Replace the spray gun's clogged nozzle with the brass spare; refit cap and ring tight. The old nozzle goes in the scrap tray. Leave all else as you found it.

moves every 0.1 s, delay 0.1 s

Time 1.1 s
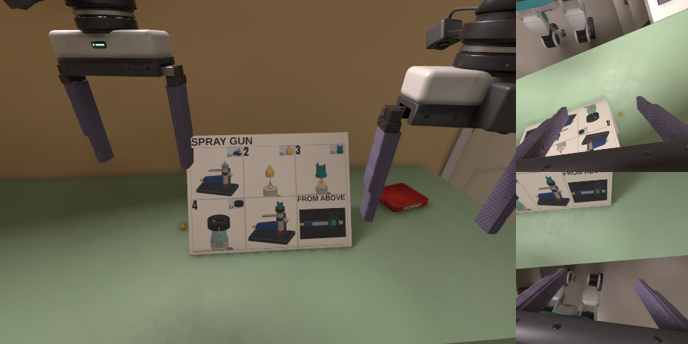C530 R550550307500600500599500485128e603496255 L453542331500600500401500515128e403489277 E509530

hold
R500497500 L500497500
R500490500e500491500 L500490500e500491500
R500482500e500482500 L500482500e500482500
R500477500e500478500 L500477500e500478500
R500477500e499478500 L500477500e501478500
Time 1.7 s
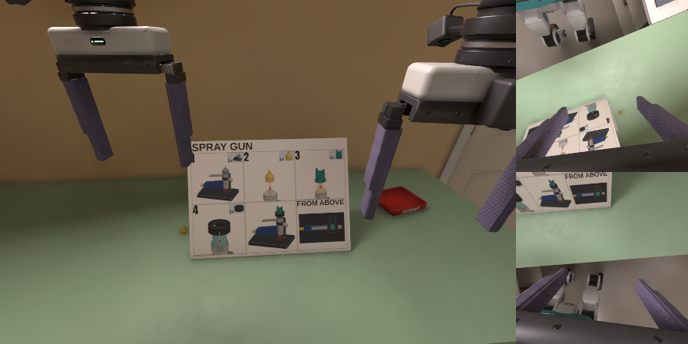C530 R550549307500600500599500485128e603497255 L453541331500600500401500515128e403490277 E509530

R500479500e500479500 L500479500e500479500
R500485500e501481500 L500485500e498481500
hold
R500499500 L500499500
hold
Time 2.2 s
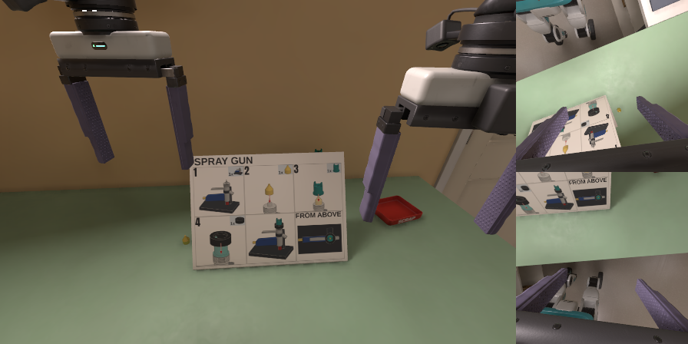C530 R550550307500600500599500485128e603496256 L453542331500600500401500515128e402489277 E509530

hold
hold
hold
B500500496
B500500488
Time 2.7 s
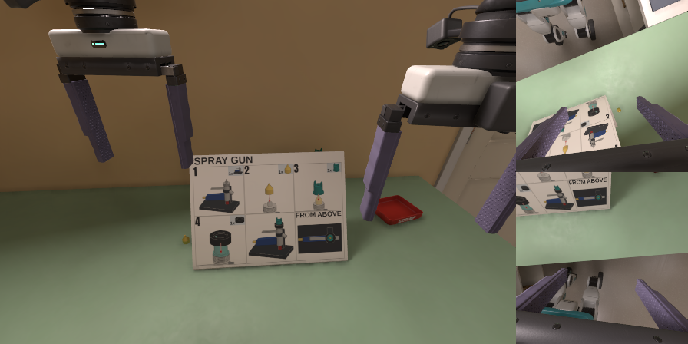C530 R550549307500600500599500485128e603496255 L453541331500600500401500515128e403489277 E509530

B500500478
L501500500 B500500470
R501500500 B500500462
L501500500 B500500454
R501500499 L501500500 B500500447
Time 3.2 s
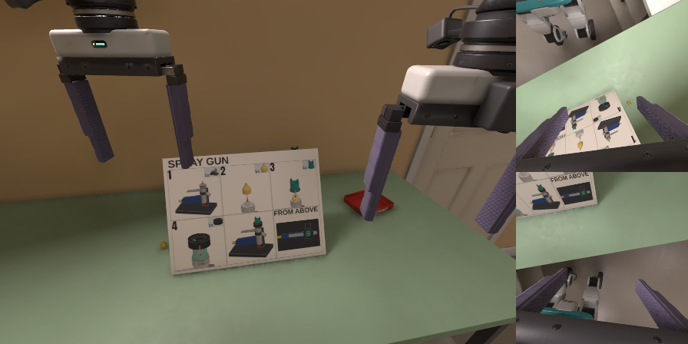C530 R550549307500600500599500485128e602496257 L453541331500600500401500515128e402489276 E509530

B500500441
B500500436
B500500431
L501500500 B500500426
R501500500 B500500423
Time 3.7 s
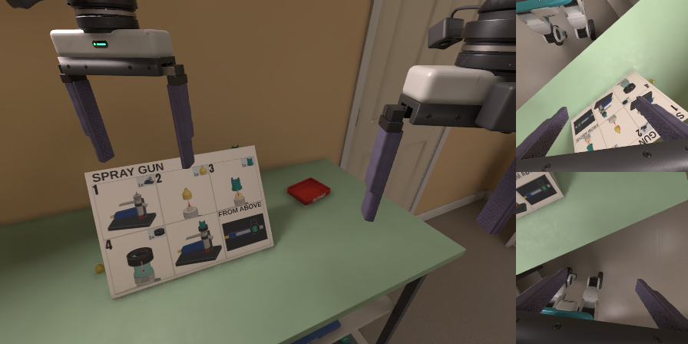C530 R550549307500600500599500485128e603496255 L453541331500600500401500515128e403489277 E509530

B500500421
B500500420
B500500420
B500500420
B500500422
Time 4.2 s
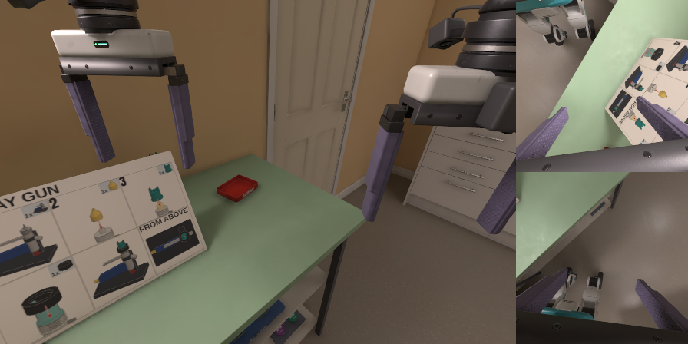C530 R550550307500600500599500485128e602496258 L453541331500600500401500515128e401489275 E509530

B500500425
B500500428
B500500432
B500500438
L499500500 B500500444
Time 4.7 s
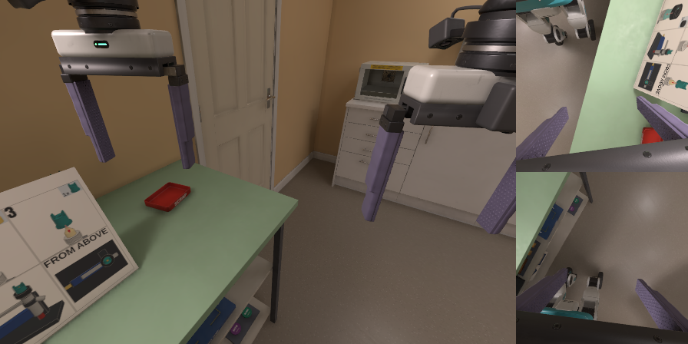C530 R550550307500600500599500485128e603496255 L453541331500600500401500515128e403489277 E509530

R499500500 B500500450
B500500458
B500500466
L499500500 B500500474
R499500500 B500500482
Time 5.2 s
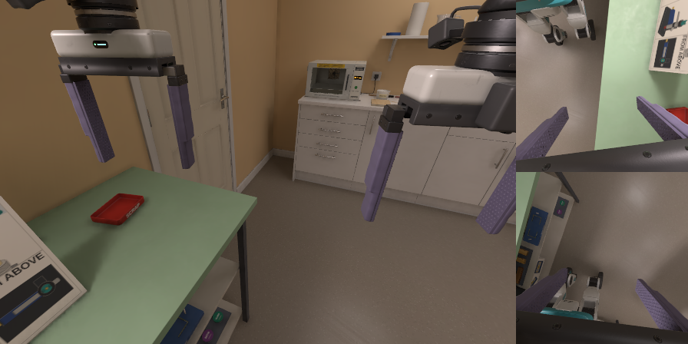C530 R550550307500600500599500485128e603496256 L453541331500600500401500515128e402489277 E509530

L499500500 B500500491
L499500500 B503500500
B512500507
B523500513
R500501503 B534501518
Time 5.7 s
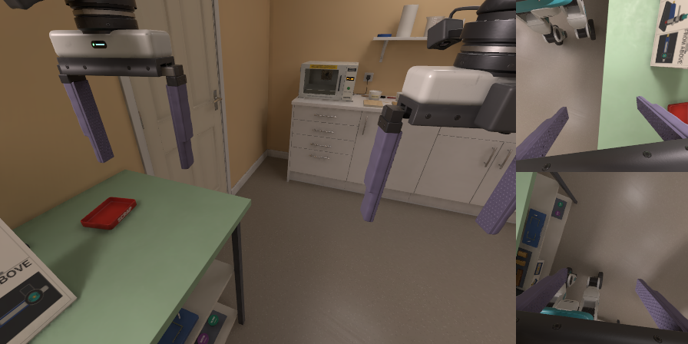C529 R550549307500600501599500485128e603496254 L453541331500600501401500515128e403489277 E509530

R500501503 B544501523
L499501501 B553501528
B559501531
R500501502 B562502533
B564502534
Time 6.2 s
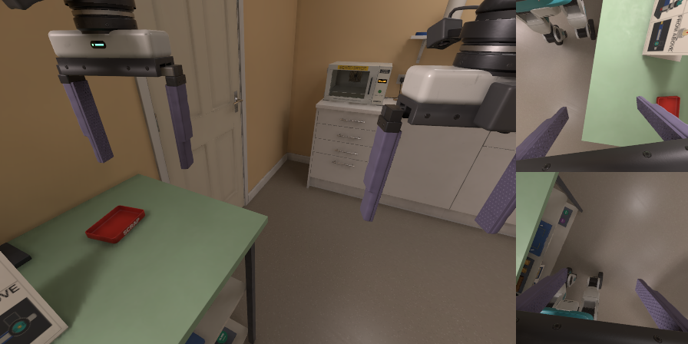C530 R550549307500600500599500485128e603496251 L452541331500600500401500515128e402489275 E509530

B564502535
R499500500 B562502534
B558502531
B552502528
B544501524
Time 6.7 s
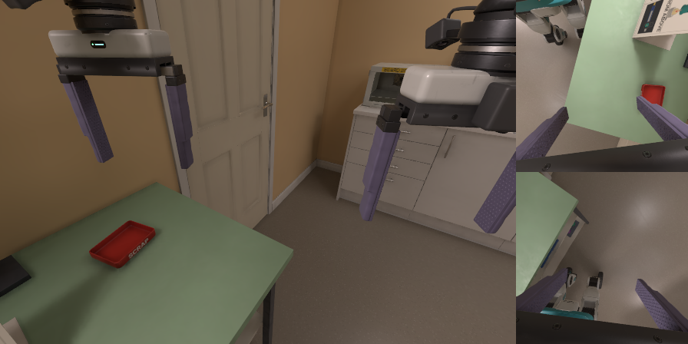C530 R549550307500600500599500485128e603496255 L452542331500600500401500515128e402489277 E509530

B534501519
R501499498 B523500513
B512500507
hold
hold
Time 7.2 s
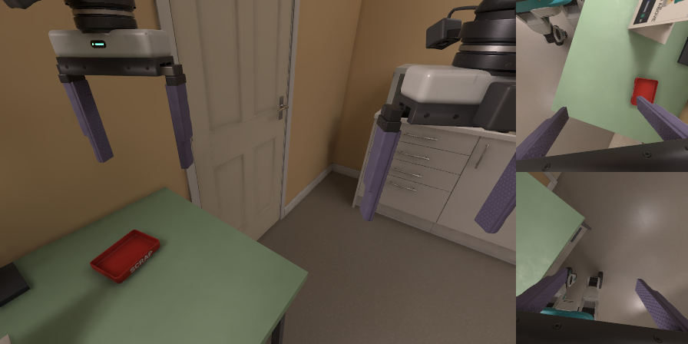C530 R550550307500600500599500485128e603496255 L452542331500600500401500515128e402489277 E509530

L500499499
hold
hold
E508501
E531504
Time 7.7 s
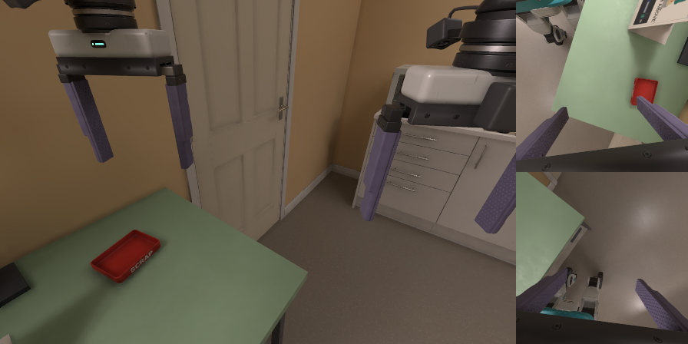C530 R550550307500600500599500485128e603496255 L453541331500600500401500515128e403489277 E509530

E564509
E596513
E617516
E624517
E613515
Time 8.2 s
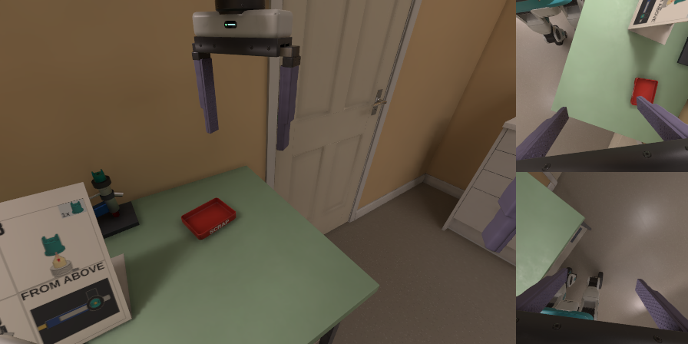C534 R581548273500600500580500440128e603494202 L507540341500600500420500560128e437488317 E537534

E588512
E552507
hold
hold
hold
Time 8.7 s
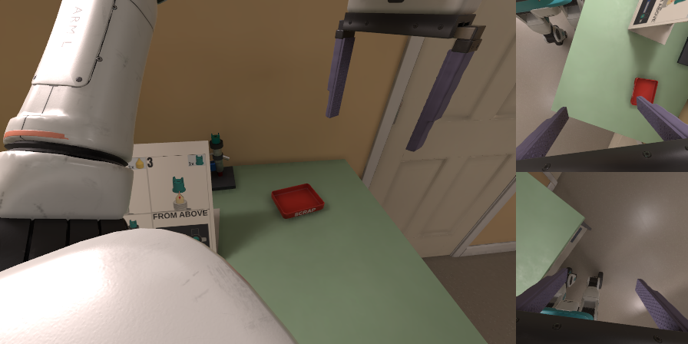C536 R590547246500600500558500418128e590494172 L540539333500600500442500581128e466487331 E555536

hold
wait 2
L494502507500498500460
L486505515500496500460
L477508525500493500460
L471510532500491500460e475519517
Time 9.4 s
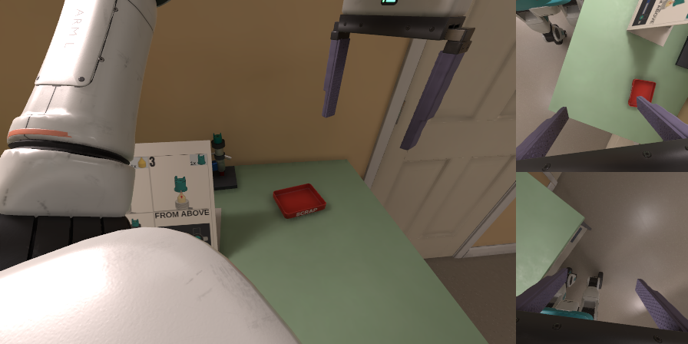C536 R590547246500600500558500418128e590494172 L536541337500600500439500579113e461489334 E555536

L468512536500490500460e473521517
L467513538500490500500e472519512
L467512538500490500500e474521512
L466512537500490501500e477525512
L466513538500490501500e478522509
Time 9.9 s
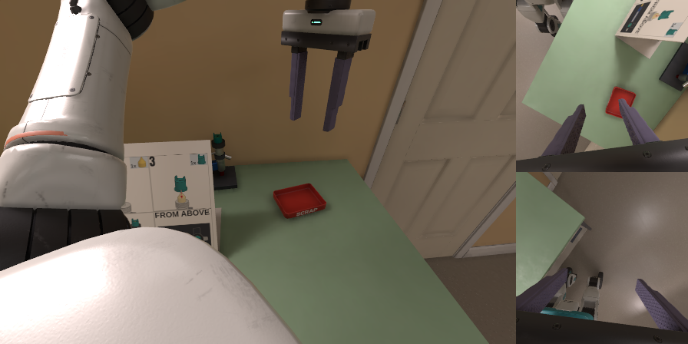C536 R590547246500600500558500418128e590494172 L520546355501600500426501567063e449499341 E555536

L466512538501490501500
L466511537501489500500
L466512537500489500500
L467512538500490501500
L467513539501490501500
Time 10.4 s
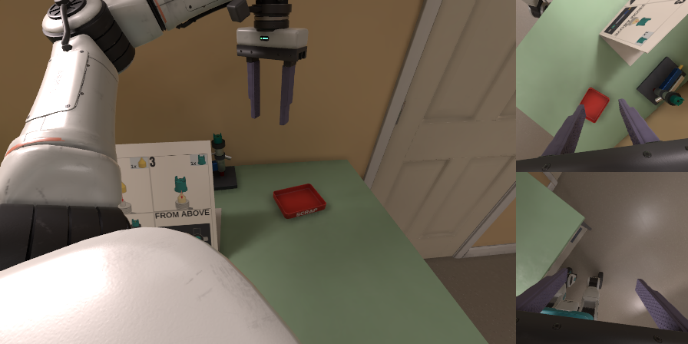C536 R590547246500600500558500418128e590494172 L501553376501600499414501551063e437511344 E555536

L467512538501490501500
L466512538501490501500
L466512538501490500500
L467512538501489500500
L467512538501489501500
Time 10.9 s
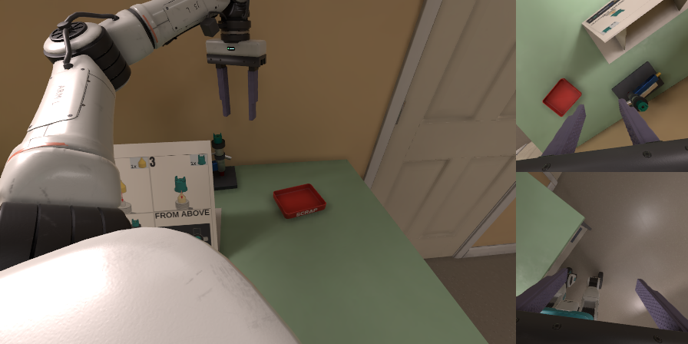C536 R590547246500600500558500418128e590494172 L482560397501600499406501534063e433517346 E555536

L468512538501490501500
L471512535501491500500
L475515530501492500500
L485521519501494501500
L495527509501496501500
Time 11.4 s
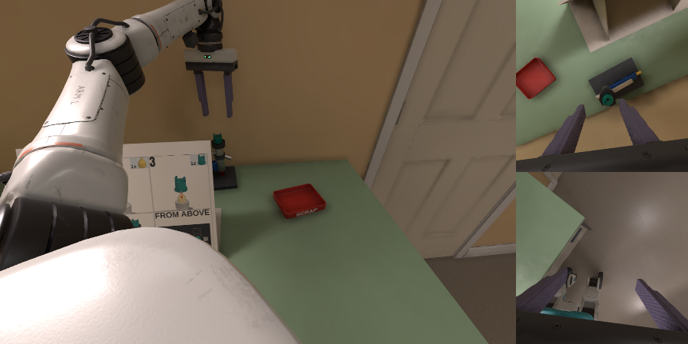C536 R590547246500600500558500418128e590494172 L465568416501600499401501515063e440519348 E555536

L500525504e492516501
L500519501
L500510500
L501503500
hold
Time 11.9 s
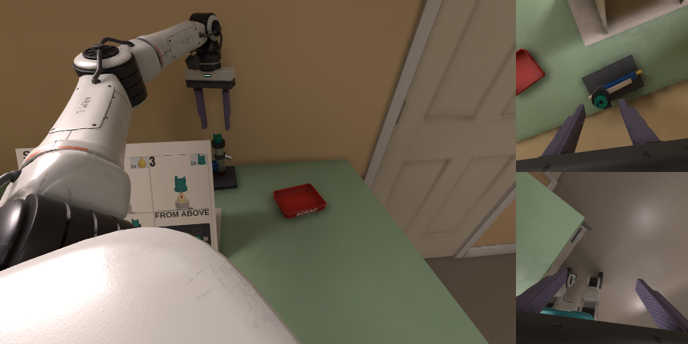C536 R590547246500600500558500418128e590494172 L463579418500600499401500512063e437525349 E555536

hold
L501509499
L502519498
L501525499
L500527500
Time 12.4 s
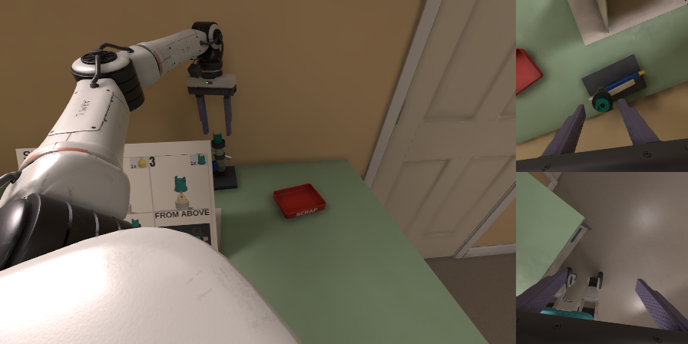C536 R590547246500600500558500418128e590494172 L464584417500600500401500512063e436526349 E555536

L500524500
L500519500
L500510500
L500503500
hold
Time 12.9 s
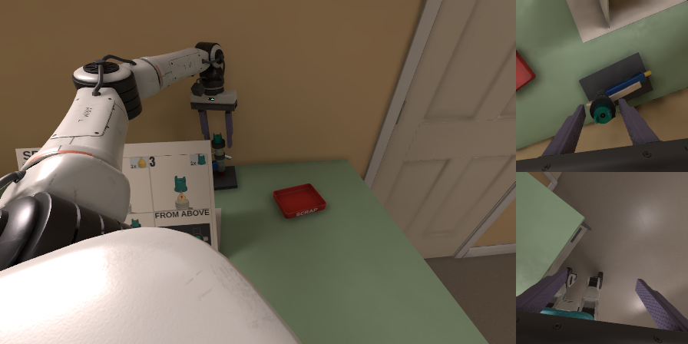C536 R590547246500600500558500418128e590494172 L464594417500600500401500512063e434530349 E555536

hold
L500500500500500500460
L500500500500500500460
L500500500500500500460
hold
L499500500500500500460
L501500499500500500490
L501500500500487500490
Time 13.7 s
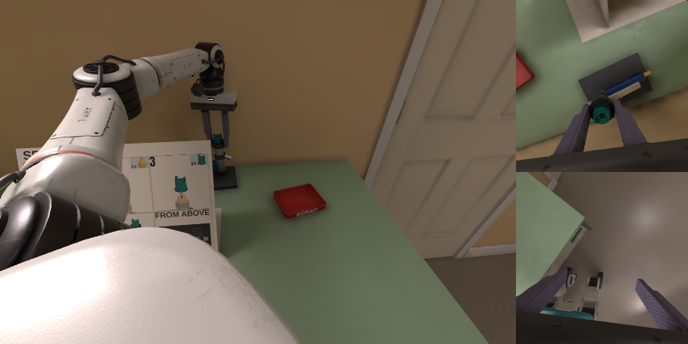C536 R590547246500600500558500418128e590494172 L464594417500600500401500512043e434530349 E555536

L501500500500464500490
L501499500500448500500
L502499500500442500500
L502499500500441500500
L502499500500442500500
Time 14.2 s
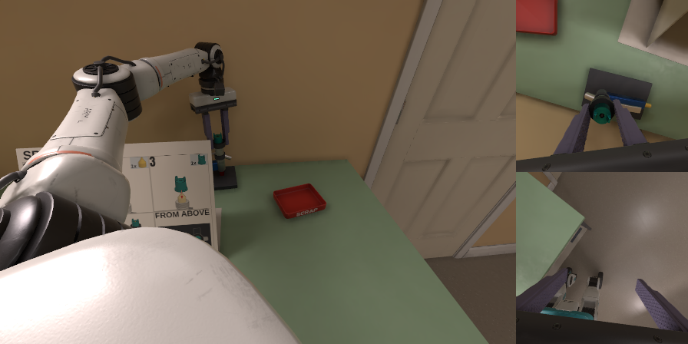C536 R590547246500600500558500418128e590494172 L464594417500600500422500438043e434531349 E555536

L502499500500443500500
L502499500500443500500
L502499500500442500500e500496499
L503499500500442500500
L503500501500442500500
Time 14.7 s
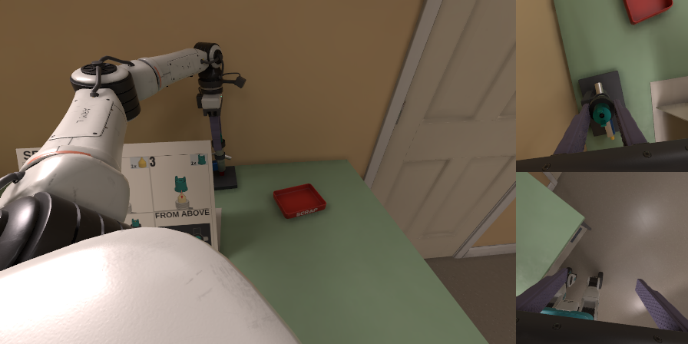C536 R590547246500600500558500418128e590494172 L464594417500600500519500402043e433531349 E555536

L503500501500443500500
L502500501500456500500
L502500501500479500500
hold
L502500501500499500500
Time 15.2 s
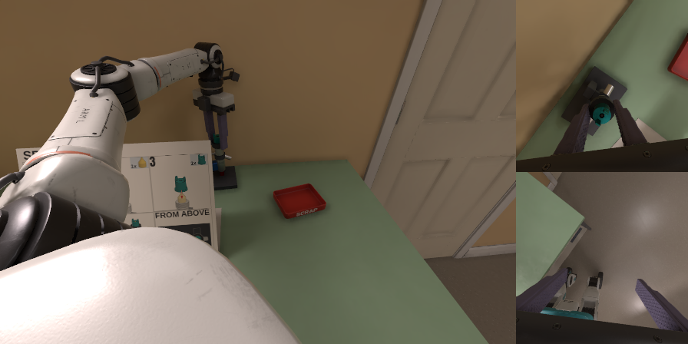C536 R590547246500600500558500418128e590494172 L464594417500600500580500440043e433531349 E555536

hold
hold
L500500500
hold
hold
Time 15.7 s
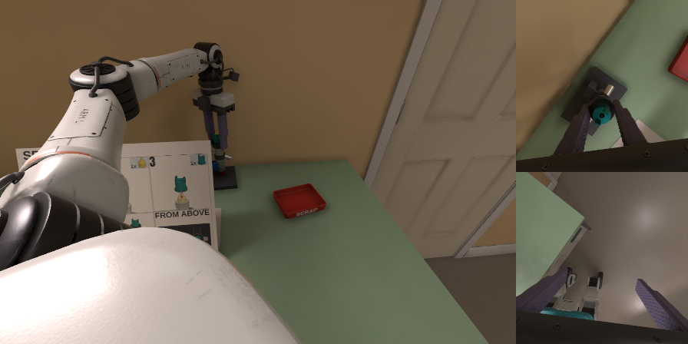C536 R590547246500600500558500418128e590494172 L463594417500600500580500440043e433531348 E555536

hold
L501500500500500500510
hold
hold
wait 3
L499500501500509500500
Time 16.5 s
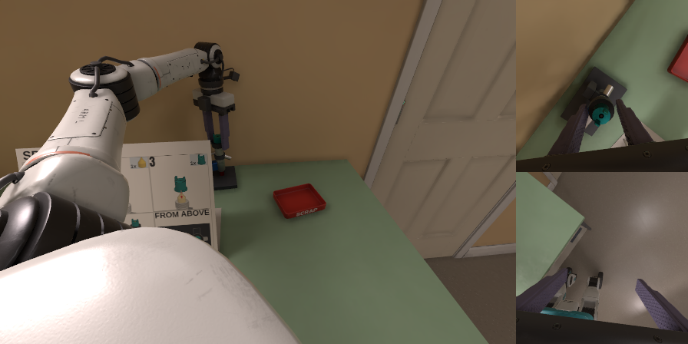C536 R590547246500600500558500418128e590494172 L464594417500600500580500440053e433531348 E555536

L500500501500529500500
L501500500500545500500
L501500500500551500500
L500500500500553500500
L500500500500553500500
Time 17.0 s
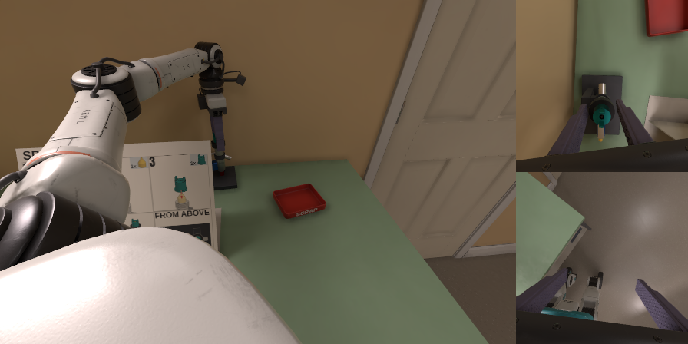C536 R590547246500600500558500418128e590494172 L464594417500600500524500403053e433531349 E555536

L500500500500552500500
L500500500500552500500e500496499
L500500500500552500500
L500499500500552500500
L499500500500552500500
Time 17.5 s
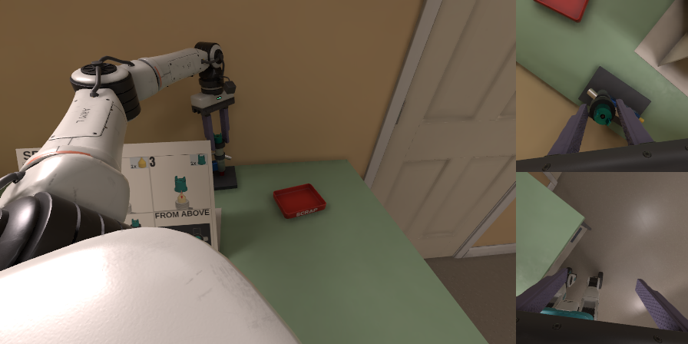C536 R590547246500600500558500418128e590494172 L464594417500600500431500427053e433531349 E555536

L500500500500552500500
L500500500500552500500
L500500500500553500500
L499500500500544500500
L500500500500523500500
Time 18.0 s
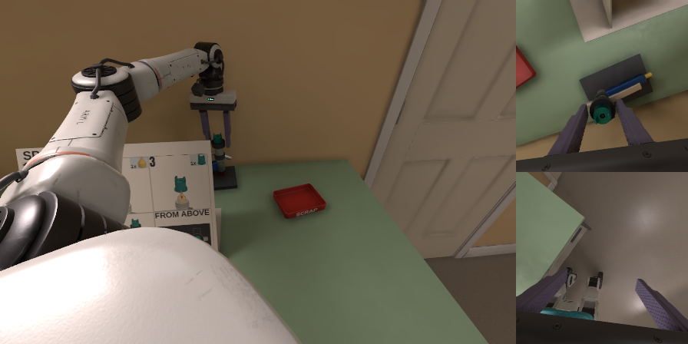C536 R590547246500600500558500418128e590494172 L464594417500600500401500517053e433532349 E555536

L500500500500507500500
hold
hold
L500500500500499501460
L500500500500499500460
L500500500500500500460
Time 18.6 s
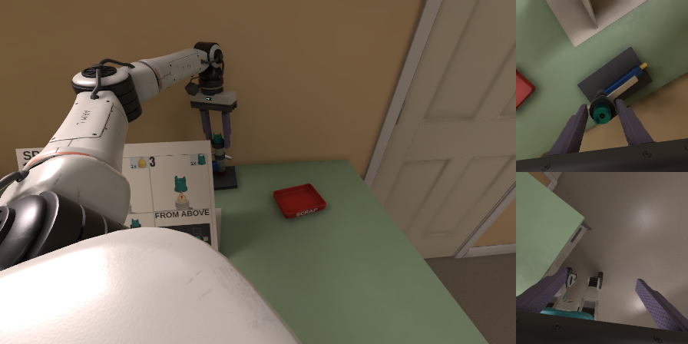C536 R590547246500600500558500418128e590494172 L464594417500600500404500529053e433532349 E555536

hold
L500500500500500500460
L501500500500500500490
L500500500500492500490
L500500500500472500490
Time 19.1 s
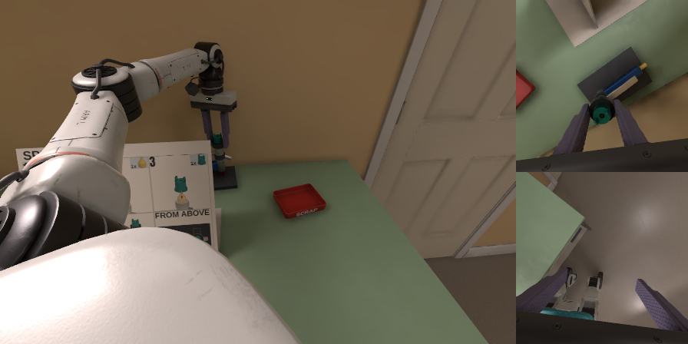C536 R590547246500600500558500418128e590494172 L464594417500600500404500529044e433532349 E555536

L500500500500454500500
L501500500500448500500e500497499
L501500500500448500500
L501500500500448500500
L501500500500448500500
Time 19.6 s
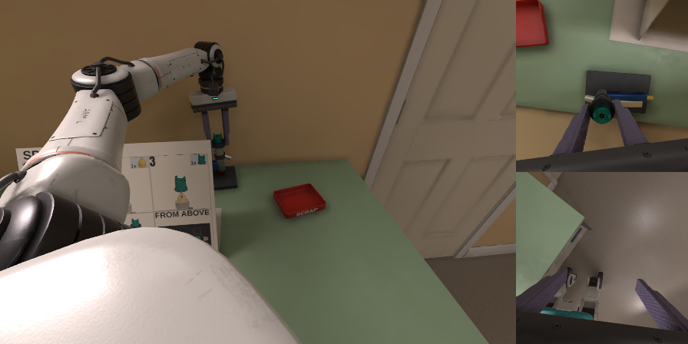C536 R590547246500600500558500418128e590494172 L464594417500600500412500453044e433531349 E555536

L501500500500448500500
L501500500500448500500
L501500500500448500500
L501500500500447500500e501495500
L501500500500447500500
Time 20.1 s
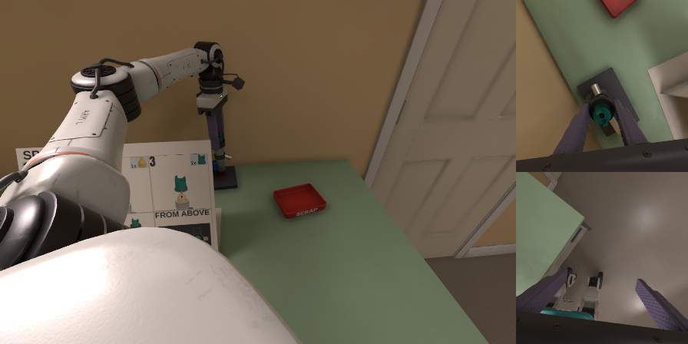C536 R590547246500600500558500418128e590493172 L464594417500600500492500400044e433532349 E555536

L501500500500448500500
L501500500500448500500
L501500500500456500500
L501500500500476500500
hold
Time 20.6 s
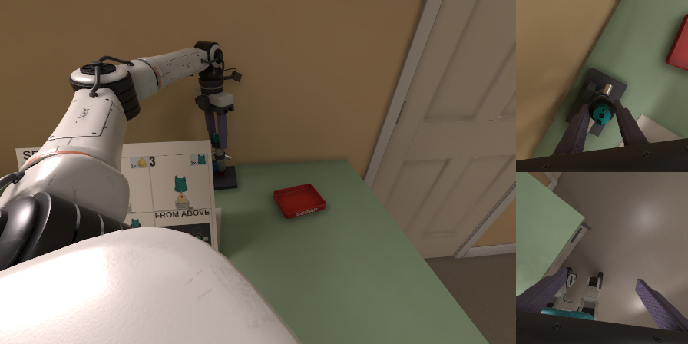C536 R590547246500600500558500418128e590493172 L464594417500600500576500435044e433531349 E555536

hold
L501500500500501500510
L501500500500501500509
hold
hold
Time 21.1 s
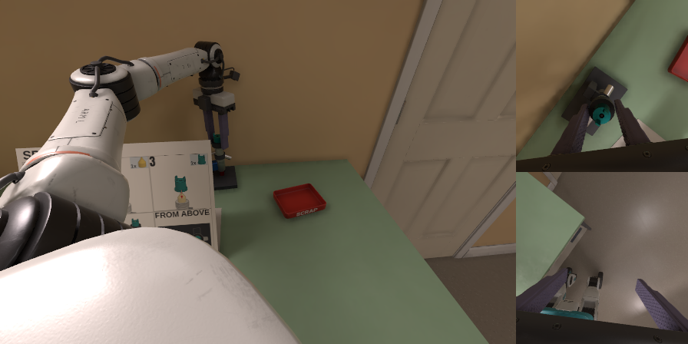C536 R590547246500600500558500418128e590493172 L464593417500600500580500440054e433531349 E555536

L499501500500501500500
L499500500500518500500
L500500500500539500500
L500500500500550500500
L500500500500552500500
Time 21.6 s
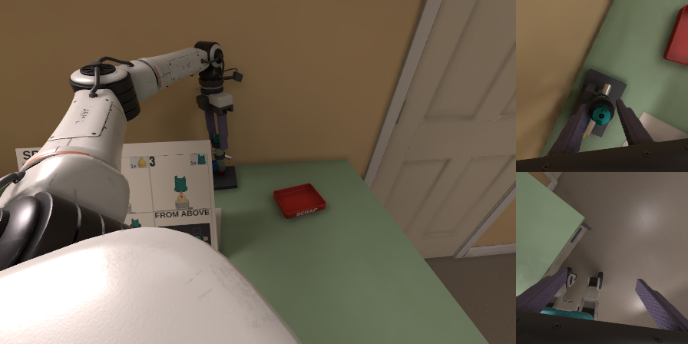C536 R590547246500600500558500418128e590493172 L464594417500600500559500420053e433531349 E555536

L500500500499552500500
L500500500499552500500e502496499
L500500500500552500500
L500500500500552500500
L500501500500552500500
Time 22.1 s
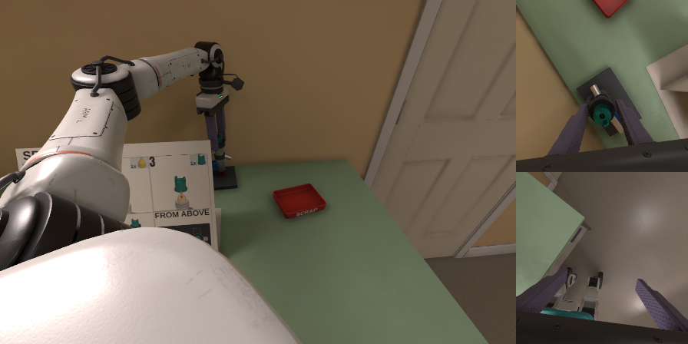C536 R590547246500600500558500418128e590494172 L464594417500600500465500406053e433531349 E555536

L500500501500553500500
L499500500500553500500
L500500500500552500500
L500500500500552500500
L500500500500551500500
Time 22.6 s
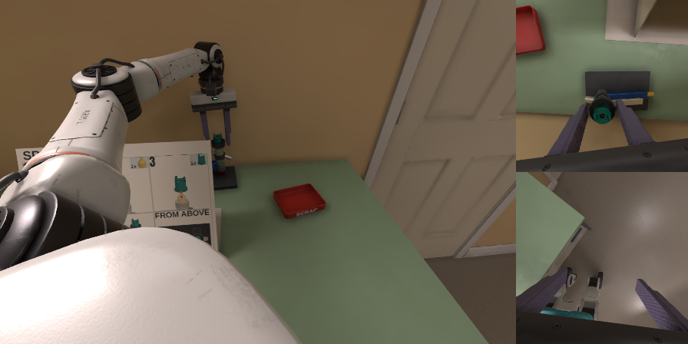C536 R590547246500600500558500418128e590494172 L464594417500600500402500479053e433532349 E555536

L500500500500534500500
L500500500500513500500
hold
hold
L500500500500500500460
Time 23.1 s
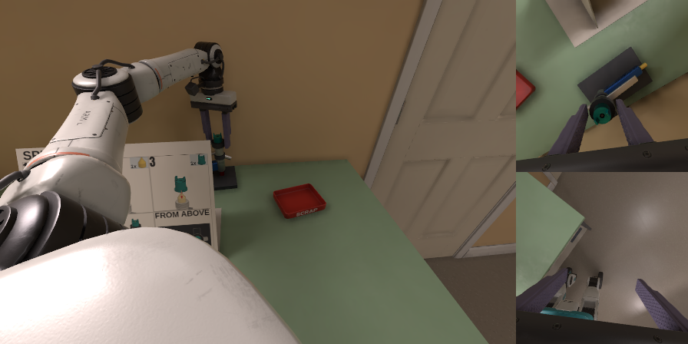C536 R590547246500600500558500418128e590494172 L464594417500600500404500529053e433532349 E555536

L500500500500500500460
L500500500500500500460
hold
hold
L501500500500500500490
L501500500500491500490
